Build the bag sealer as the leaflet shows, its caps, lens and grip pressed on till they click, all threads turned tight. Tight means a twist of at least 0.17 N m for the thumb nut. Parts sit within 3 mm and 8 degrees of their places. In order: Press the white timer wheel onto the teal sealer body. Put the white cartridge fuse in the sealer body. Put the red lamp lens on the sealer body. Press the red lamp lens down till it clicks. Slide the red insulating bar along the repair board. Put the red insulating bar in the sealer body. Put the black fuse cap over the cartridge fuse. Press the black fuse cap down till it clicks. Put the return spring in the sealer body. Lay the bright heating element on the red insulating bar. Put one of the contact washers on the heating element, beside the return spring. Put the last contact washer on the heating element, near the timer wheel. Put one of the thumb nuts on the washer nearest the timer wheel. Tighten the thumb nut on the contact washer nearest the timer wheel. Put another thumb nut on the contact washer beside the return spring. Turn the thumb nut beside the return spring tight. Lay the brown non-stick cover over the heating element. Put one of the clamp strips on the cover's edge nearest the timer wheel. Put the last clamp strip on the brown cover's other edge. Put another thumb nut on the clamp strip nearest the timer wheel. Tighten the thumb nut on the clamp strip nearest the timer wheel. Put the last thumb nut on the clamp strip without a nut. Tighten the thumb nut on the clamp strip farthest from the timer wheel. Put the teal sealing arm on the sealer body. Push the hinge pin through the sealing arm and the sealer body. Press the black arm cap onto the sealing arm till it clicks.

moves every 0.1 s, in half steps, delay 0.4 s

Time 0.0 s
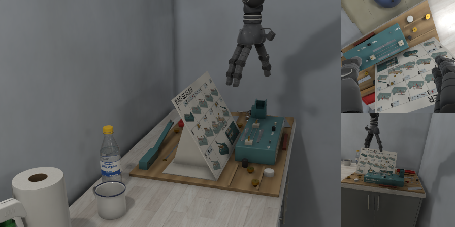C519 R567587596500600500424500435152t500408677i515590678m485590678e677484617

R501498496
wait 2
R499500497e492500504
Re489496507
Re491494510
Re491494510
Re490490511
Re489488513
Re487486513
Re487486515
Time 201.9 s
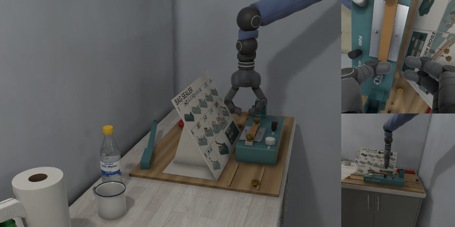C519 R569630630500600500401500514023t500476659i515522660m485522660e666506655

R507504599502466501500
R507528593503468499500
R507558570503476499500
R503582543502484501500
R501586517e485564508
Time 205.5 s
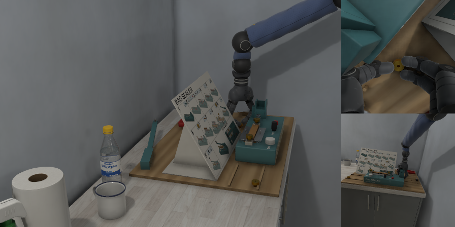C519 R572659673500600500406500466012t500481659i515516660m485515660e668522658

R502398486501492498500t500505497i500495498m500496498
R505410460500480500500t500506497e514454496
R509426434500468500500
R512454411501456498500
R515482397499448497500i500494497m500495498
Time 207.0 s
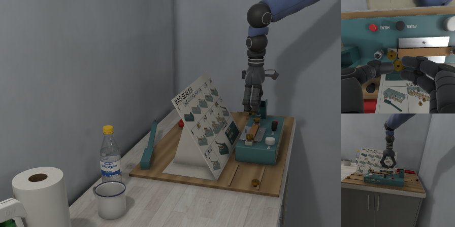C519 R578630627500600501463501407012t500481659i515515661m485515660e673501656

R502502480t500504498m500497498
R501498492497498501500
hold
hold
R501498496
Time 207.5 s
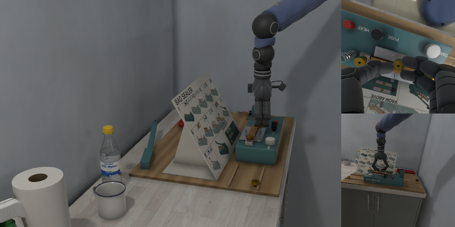C519 R581636611500600501492501400012t500481659i515515661m485515660e666503655

R501502496503500499500
R501506496
R499508496502500501500
R501508496
R501508496
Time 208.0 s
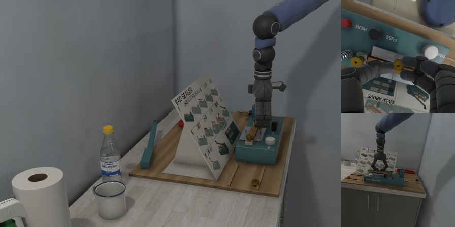C519 R581637610500600500493500400012t500481659i515515661m485515660e667503655

R501508498e497506501
R501506498e494502498
R501506496
R501504496
R501496498t500505498i500495498
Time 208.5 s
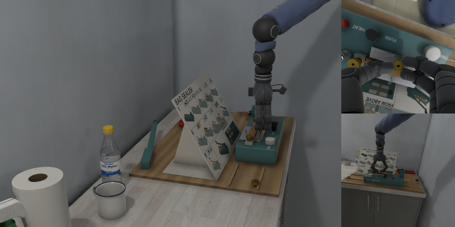C519 R581640610500600501493501400012t500481659i515515660m485515660e666505655

hold
Rm500496498
hold
hold
hold
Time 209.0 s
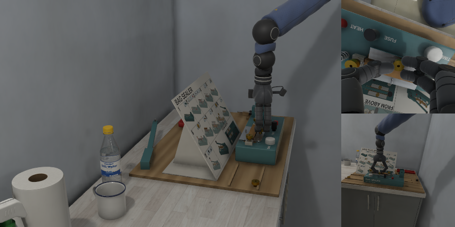C519 R581641610500600501493501400012t500481659i515516661m485515660e665505655

Rt500503498i500496498m500497499
Rt500501500i500499500m500499500
Rt500499500i500501500m500501500
Rt500497500i500503500m500503500
Rt500496500i500504500m500504500
Rt500496500i500506500m500506500
hold
Rt500499500
Ri500501500
hold
R499494496i500499499
R499488496
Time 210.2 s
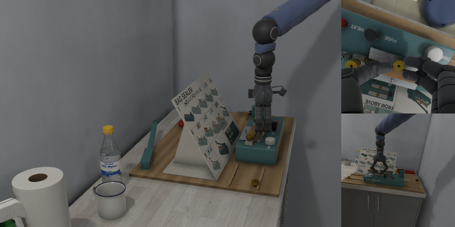C519 R581641610500600501493501400022t500477659i515521661m485521660e665505655

R500484494498500499500t500501500
R501490485491500501500
R500500481485500501500
R502506486
R505506491
R515504486
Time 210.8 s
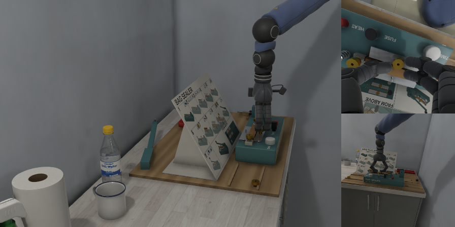C519 R581639609500600500493500400023t500476659i515521660m485522661e665504655

R522504478
R513504468
R492504468
R473504480e465500491
R465504497e471500492
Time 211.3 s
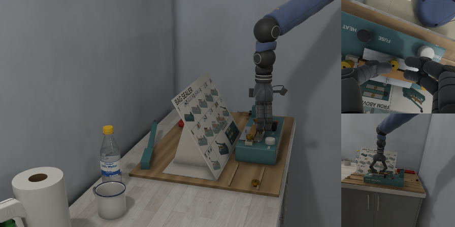C519 R581640607499600494494494400022t500477658i515521660m485522661e669506656

R474502515498500499500
R491502527t500498502
R513502525t500497502
R529502516t500495503
R535502497
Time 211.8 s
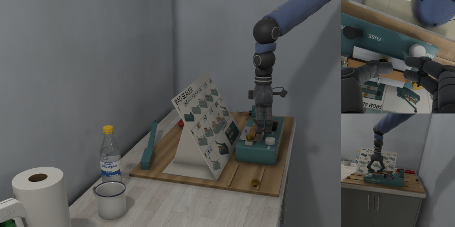C519 R579640602499600494493494400020t500479657i515521660m485522661e663506655

R530502480t500495504
R511502468t500495504
R492504468
R473504479e467500491
R466506495
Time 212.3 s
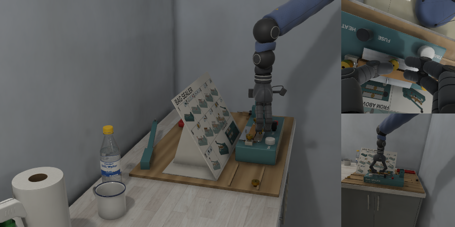C519 R582640606499600494494494400021t500478657i515521660m485522661e669506656

R472506514t500499502
R489504526
R512504527t500498503
R529504516
R537504497
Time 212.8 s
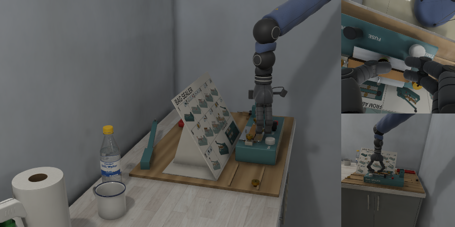C519 R580640602499600494493494400023t500476659i515521660m485522661e663506655

R530504478t500496503
R513504466
R492504468t500497503e477504494
R473506479e467500491
R466506495e471504492
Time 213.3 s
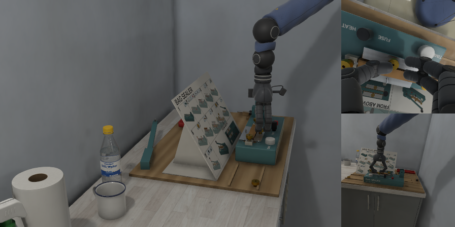C519 R581640607499600494494494400021t500478658i515521660m485522661e669506656

R472506514e490508499
R489504526e513514506
R512504527t500497503e528512509
R528504518t500496503
R535504497
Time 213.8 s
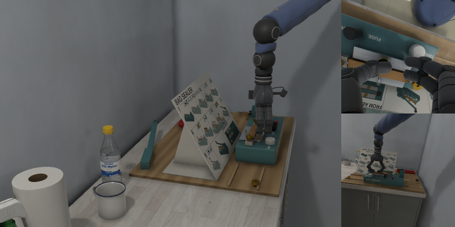C519 R579640602500600494493494400022t500477659i515521660m485522661e663505654

R530504478t500495503
R513504466
R492506466
R473506479
R465506497t500500502
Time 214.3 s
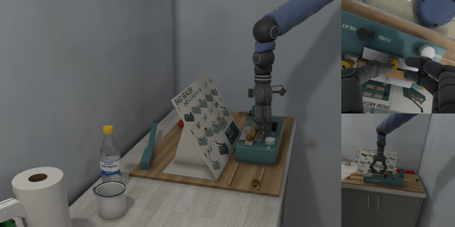C519 R581640607499600494494494400022t500478659i515521660m485522661e668506656

R473506517e489502496
R489506526t500499502
R511504525
R529502516
R537502497
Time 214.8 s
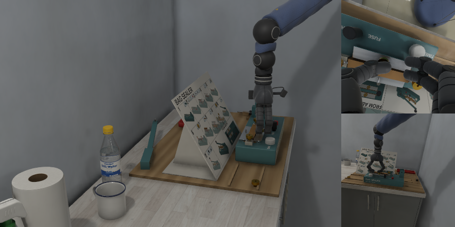C519 R579640602500600494493494400023t500476659i515521660m485522661e664507655

R530504480t500495503
R511504468t500496503
R492504468
R473506479
R466506495e469502492
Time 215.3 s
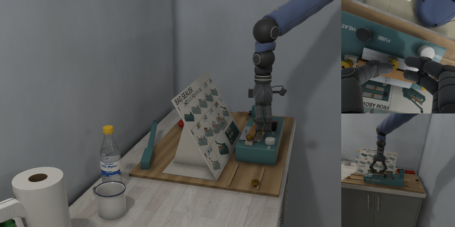C519 R582640606499600494494494400021t500478658i515521660m485522661e669506656

R474506515
R489504526t500499503
R513504525
R529504516t500496503
R535504497
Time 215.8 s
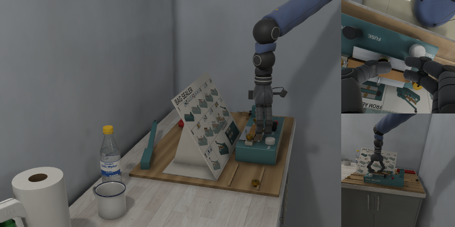C519 R579640602500600494493494400023t500476659i515521660m485522661e663506655

R530504480t500495503
R513504468
R492504466t500496503
R473506479
R466506495t500499502e471504492
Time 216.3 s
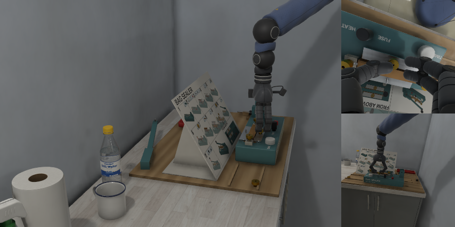C519 R581640606499600494494494400021t500478658i515521660m485522661e668506656

R473506517t500499502e487502496
R489506526t500499502
R511504525
R529504516
R535504497
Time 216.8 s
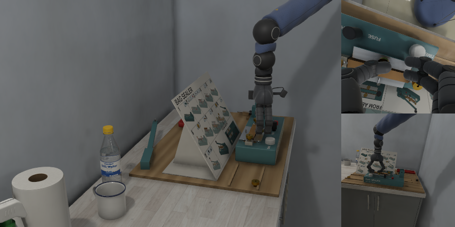C519 R580640602499600494493494400024t500475659i515521660m485522661e663506655

R530504480t500495503
R513504468
R496504467
R493504477
Rt500500502
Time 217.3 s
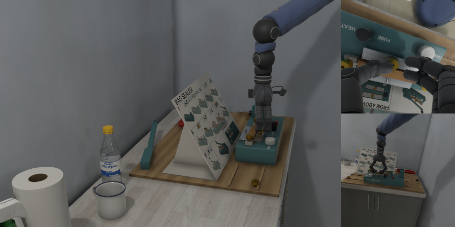C519 R581641606499600494494494400021t500478658i515521660m485522661e668506656

R502506494
Rt500501502
R497506495t500501502
R480504496t500502501
R470504501e478502495
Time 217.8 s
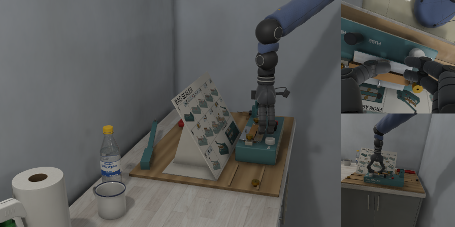C519 R582640601499600494493494400025t500474659i515521660m485522661e666507655

R473504517
R489502526
R513502525
R530502516t500497502
R537502497t500496502
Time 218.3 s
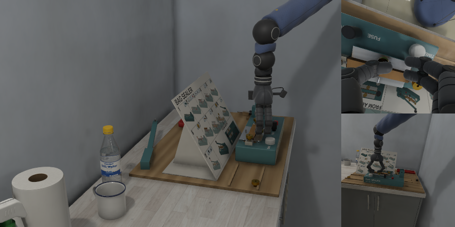C519 R580640601499600494493494400022t500477659i515521660m485522661e663506655

R530502478
R511502468t500496502
R490504467e475502494
R471504478
R466504495
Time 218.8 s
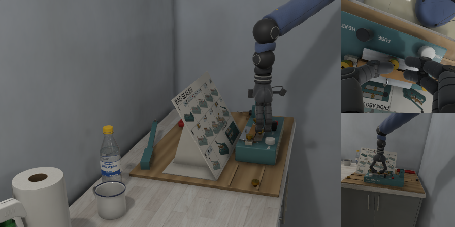C519 R582641607499600494494494400020t500479658i515521660m485522661e669507656

R473504517t500500501
R489502526
R513502525t500498502
R529502516
R537502497
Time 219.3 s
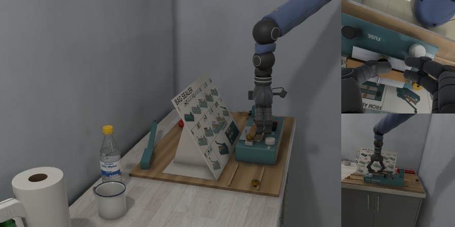C519 R579641602500600494493494400023t500476658i515521660m485522661e663506655

R530502478e517504506
R511502466t500497503e491498497
R490504467e475502494
R473504479t500499502
R466504495
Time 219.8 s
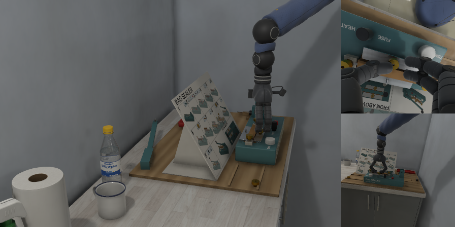C519 R581641607499600494494494400021t500478658i515521660m485522661e669507656

R474504515t500500501
R489504526
R512502527
R525500521502500501500
R521496513506500500500
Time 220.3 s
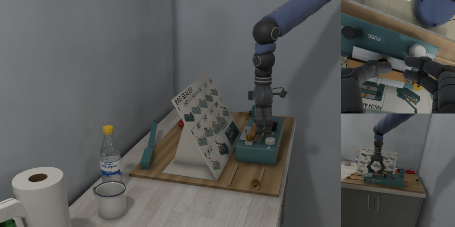C519 R579641602500600494493494400023t500477659i515521660m485522661e663506655

R508494509509500499500t500497502
R500502506509500499500
R499510504506500500500t500500499
R502508501504500499500t500501499
R503500499
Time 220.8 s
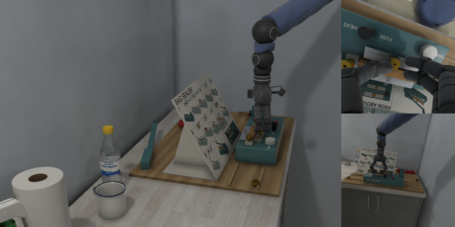C519 R580641608499600496494496400022t500477659i515521660m485522661e667506656

hold
Rt500505500i500495500m500494500
hold
Rt500505500i500495500
Rt500499500i500495500m500494500
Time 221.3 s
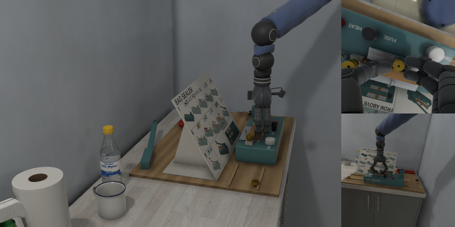C519 R580642610500600500494500400023t500476659i515521660m485522661e665506655

Rt500500499i500499499m500499499
Rt500507495i500494496m500494496
Rt500515491i500489493m500490493
Rt500517490i500486492m500487492
hold
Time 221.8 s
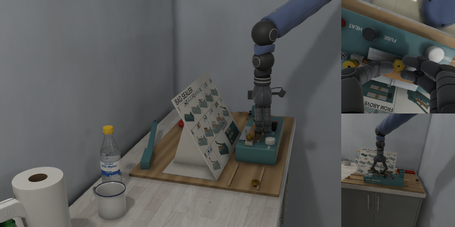C519 R581642610500600500494500400014t500480659i515517661m485515661e665506655

Rt500514493i500487494m500488494
Rt500512494i500489495m500489495
hold
Rm500490495
Rt500511494
hold
R499498497500510500500i500490495m500491495
R501498498500524500500e502502501
R501498498500532500500m500490495
R499498496500532500500t500513493i500488494m500489494
R499498496502532501500i500488493
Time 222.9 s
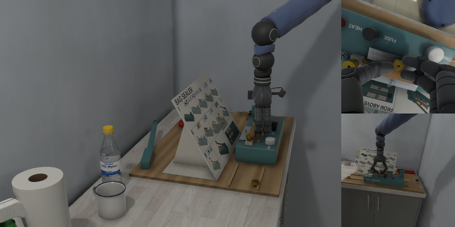C519 R581642610500600501494501400013t500481658i515517660m485515660e664506655

R501498496502532501500t500515492i500487493m500488493
R499498496500534500500t500514492
R501498496500534500500
R501498496499532502500e506506502
R499498496499532502500
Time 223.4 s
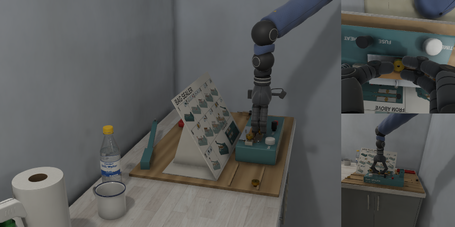C519 R581642610500600501468501405013t500481659i515517660m485515660e665507655

R499498496500532500500
R499498496500532500500
R499498496500532500500
R499498496500532500500
R499498496500532500500
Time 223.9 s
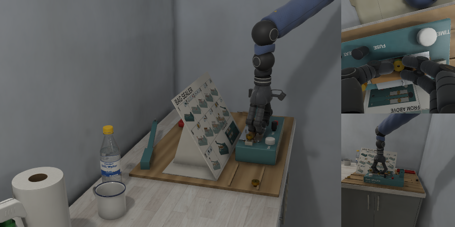C519 R581642610500600500443500418013t500481659i515516660m485515660e666508656

R499498496502532501500e505506504
R499498496502528501500
R499498496500518500500
R499498496499512502500
R499498496499512502500
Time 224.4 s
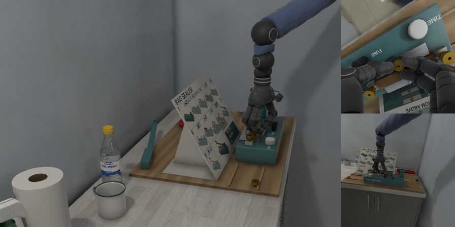C519 R581642610500600500420500440013t500481659i515516660m485515660e666510656

R499498496500512500500
R499498496500512500500
R499498496502512501500
R499498496502512501500
R499498496500512500500
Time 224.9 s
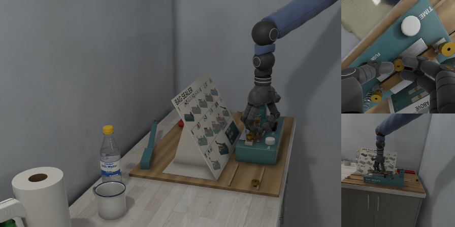C519 R581642610500600500411500454013t500481658i515516660m485515660e667511657

R501498498500496500500
hold
hold
hold
hold
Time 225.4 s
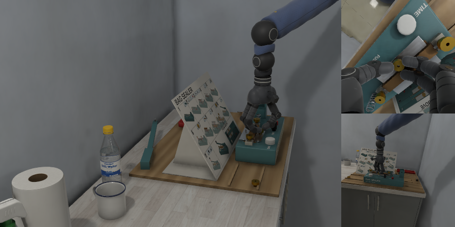C519 R581642610500600501407500463013t500481659i515516660m485515660e667512657

Rt500508496i500492496m500493496
Rt500501500i500499500m500499500
Rt500499500i500501500m500501500
Rt500497500i500503500m500503500
Rt500495500i500505500m500505500
hold
R501496496t500498500m500504500
hold
R500486494t500501500
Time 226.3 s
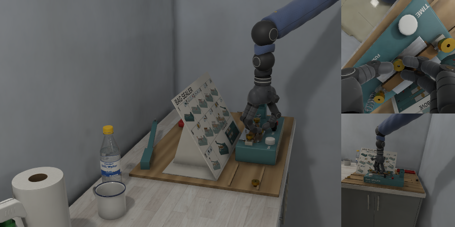C519 R581642610500600501408500461016t500479659i515518660m485517661e667512657

R499468491500498500500
R493458470500488500500m500501499
R487462432500474500500e461476485
R478474402500462500500e432476476
R471482389500454500500
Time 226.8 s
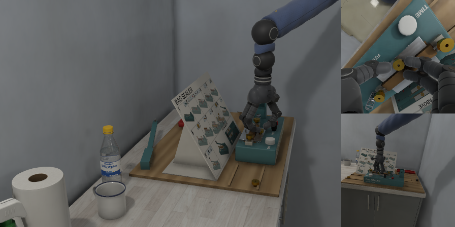C519 R581641609500600501408500460023t500476659i515521661m485521661e667511657

R470488387500452500500
R474494386500454500500e411494462
R476502389498454499500e409498457
R474510388498454499500e408506455
R473524390498456499500e408516453
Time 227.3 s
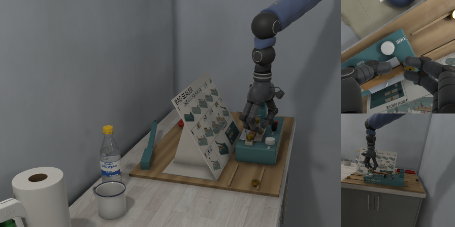C519 R575633588500600501425500434022t500477659i515522661m485522660e654505652

R476542395500458500500
R478552408500462500500
R483554425497468501500
R489548444497476501500
R494536460499484502500e466528476
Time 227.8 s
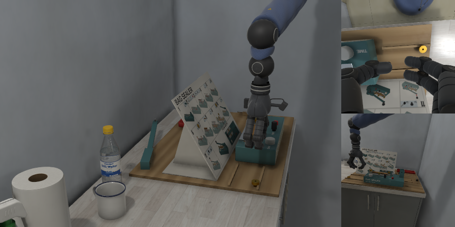C519 R568637559500600501459501409022t500477659i515522661m485522660e627505639

R496522473500490500500
hold
hold
hold
hold
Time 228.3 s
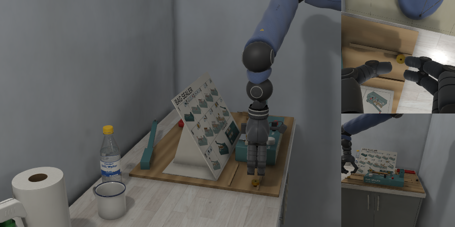C519 R564650542500600500482500402022t500477659i515522661m485522660e609514627

R499516497
R499534497
R501536496
R501528496
R501514496
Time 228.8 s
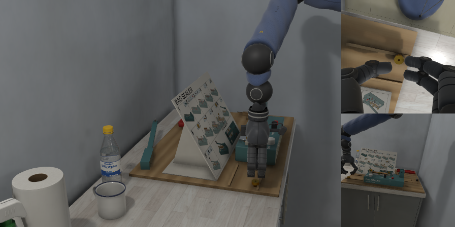C519 R564651542500600500483500401022t500477659i515522661m485522660e608515627

hold
R501498496
Rt500504500i500495499m500496500
Rt500505500i500494499
Rm500495500
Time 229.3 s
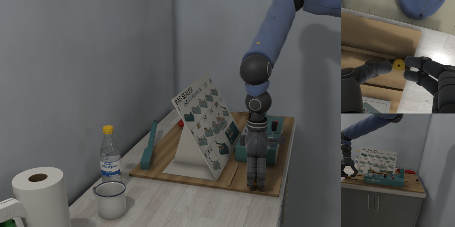C519 R564659542500600500483500401022t500477659i515522661m485522660e607522626

Rt500504500i500495500m500495500
Rt500498500i500496500m500495500
Rt500499500i500499500m500499500
Rt500502498i500499499m500499499
Rt500505497i500499498m500499498
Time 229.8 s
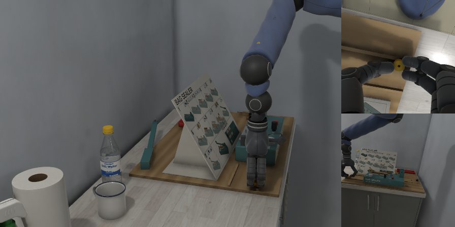C519 R564659542500600500483500401013t500481659i515516660m485518660e607522626

Rt500505497i500498498m500498498
Rt500506497i500496498m500496498
hold
Rt500505498
hold
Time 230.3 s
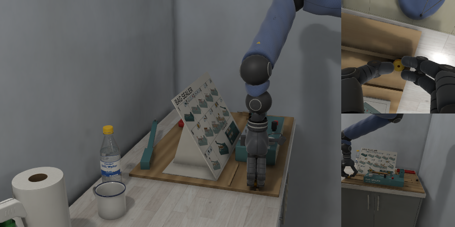C519 R564659542500600500483500401013t500481658i515515660m485517660e607522626

R501494498
R500476500
R501456504e514464509
R503434524
R504422546
R505416561500498500500
R507418570e573440541
